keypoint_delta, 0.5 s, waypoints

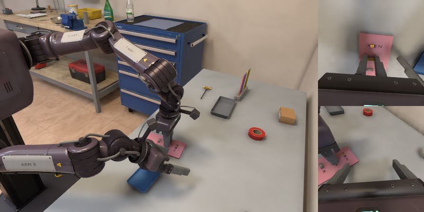R 54 496 448, 76 58 29, 47 -18 -87, 110. L 40 525 566, 0 100 0, -43 0 -90, 18. Camera 1346, 1 55 84, 100 -1 0

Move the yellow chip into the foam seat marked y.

R500500500 L500506500507500516491500483
